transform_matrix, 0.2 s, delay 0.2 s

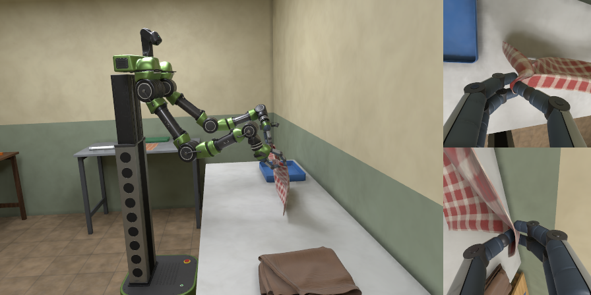R 746 -382 286, 86 -8 -51, 50 -5 86, 0, tips 0 -6 143, 12 4 144, -12 2 145. L 736 85 286, 15 -24 -96, 5 -97 25, 0, tips 0 2 140, 12 -8 145, -12 -3 143. Base. Camera 496 -1918 709, -3 98 -21, 100 2 -4
right matrix: 0.096 0.504 0.859 0.746 0.995 -0.051 -0.081 -0.382 0.003 0.862 -0.506 0.286; gripper: 0.000; thumb: 0.000 -0.006 0.143; index: 0.012 0.004 0.144; middle: -0.012 0.002 0.145
left matrix: 0.987 0.046 0.154 0.736 0.083 -0.967 -0.242 0.085 0.138 0.252 -0.958 0.286; gripper: 0.000; thumb: 0.000 0.002 0.140; index: 0.012 -0.008 0.145; middle: -0.012 -0.003 0.143
base: 0.000 0.000 0.000

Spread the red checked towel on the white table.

right matrix: 0.096 0.535 0.839 0.706 0.995 -0.053 -0.080 -0.384 0.002 0.843 -0.538 0.257; thumb: 0.000 0.015 0.130; index: 0.012 -0.012 0.136; middle: -0.012 -0.017 0.134
left matrix: 0.990 0.044 0.132 0.697 0.078 -0.962 -0.261 0.081 0.116 0.269 -0.956 0.259; thumb: 0.000 -0.014 0.130; index: 0.012 0.010 0.136; middle: -0.012 0.010 0.136
